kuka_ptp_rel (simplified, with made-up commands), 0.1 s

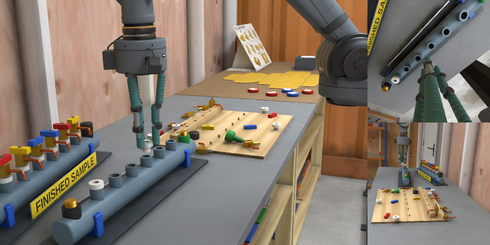R joints 3 -25 31 88 -20 73 4, 583 138 139, -1 -1 -100, -5 -100 1, 24. Torso joints 730. Base. Camera 178 859 397, 39 -88 -27, -92 -40 -2

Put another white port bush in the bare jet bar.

PTP_REL {A1 -2.18, A2 0.86, A3 2.92, A4 -4.33, A5 -0.61, A6 1.75, A7 0.72}
GRIP(0.0)
